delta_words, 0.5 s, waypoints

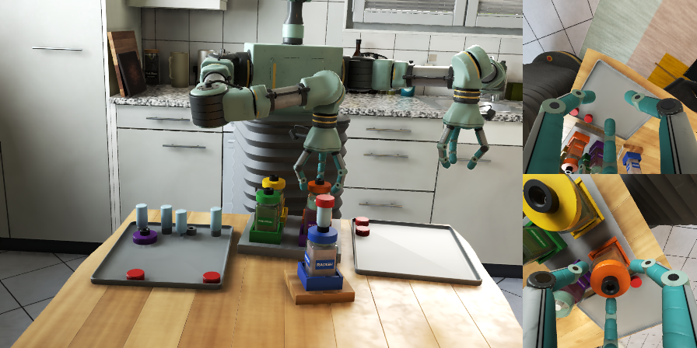R 162 387 1249, 0 100 0, 94 0 34, 69, tips 0 -43 146, 39 19 146, -35 23 146. L 501 316 1253, 0 100 0, 82 0 -57, 49, tips 0 33 147, 28 -16 147, -28 -16 146. Base. Camera 525, 1 28 96, 100 -4 0

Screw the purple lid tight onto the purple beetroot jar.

R up 28 open 3t500499500i500503500m498499500 L right 0 tipaway 0 close 1t500500500i500500500m499500500 B500500500
